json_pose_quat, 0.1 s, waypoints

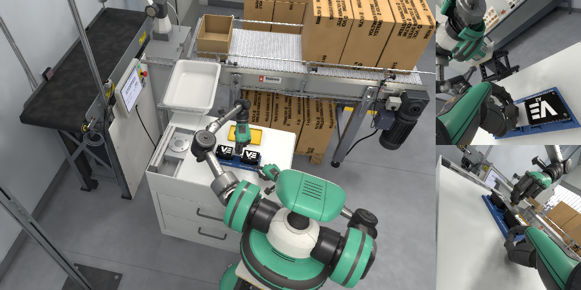R 399 243 -2, 17 28 -94, 49 80 33, 0, tips 32 78 95, 29 110 121, 5 40 64, -10 37 58, -22 37 54. L 436 407 96, 0 0 -100, 86 51 -1, 26, tips 15 -26 124, 23 -67 125, 6 -67 125, -10 -43 56, -22 -42 51. Base. Camera -559 -17 1433, 56 30 -77, 49 -87 1
{"right": {"position": [0.399, 0.243, -0.002], "rotation": [0.046, 0.267, 0.949, 0.163], "gripper": 0.000, "thumb": [0.032, 0.078, 0.095], "index": [0.029, 0.110, 0.121], "middle": [0.005, 0.040, 0.064], "ring": [-0.010, 0.037, 0.058], "little": [-0.022, 0.037, 0.054]}, "left": {"position": [0.436, 0.407, 0.096], "rotation": [0.001, -0.497, -0.868, 0.003], "gripper": 0.026, "thumb": [0.015, -0.026, 0.124], "index": [0.023, -0.067, 0.125], "middle": [0.006, -0.067, 0.125], "ring": [-0.010, -0.043, 0.056], "little": [-0.022, -0.042, 0.051]}, "base": [0.000, 0.000, 0.000]}

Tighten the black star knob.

{"right": {"position": [0.399, 0.244, -0.002], "rotation": [0.046, 0.267, 0.949, 0.160], "thumb": [0.033, 0.079, 0.094], "index": [0.029, 0.106, 0.122], "middle": [0.005, 0.040, 0.063]}, "left": {"rotation": [0.005, -0.527, -0.850, 0.002], "gripper": 0.030, "thumb": [0.015, -0.024, 0.124], "index": [0.024, -0.070, 0.125], "middle": [0.006, -0.070, 0.125], "ring": [-0.010, -0.044, 0.056], "little": [-0.021, -0.041, 0.051]}, "base": [0.000, -0.001, 0.000]}
